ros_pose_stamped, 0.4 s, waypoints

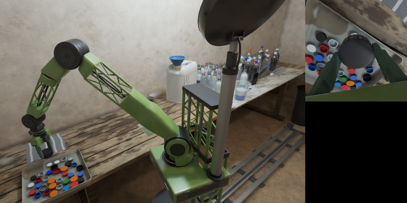R 781 -322 812, 0 0 -100, -50 -86 0, 68. Base. Camera 453 760 1569, -29 -85 -43, -94 34 -4
pose: {position: {x: 0.7807, y: -0.3224, z: 0.8115}, orientation: {x: -0.966, y: 0.260, z: 0.001, w: 0.002}}
gripper: {position: 0.0676}
base: {forward: 0.0000, left: 0.0000, turn_left: 0.000}

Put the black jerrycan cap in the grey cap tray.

pose: {position: {x: 0.7803, y: -0.3222, z: 0.8120}, orientation: {x: -0.966, y: 0.260, z: 0.001, w: 0.002}}
gripper: {position: 0.0580}
base: {forward: 0.0519, left: 0.0148, turn_left: 0.010}
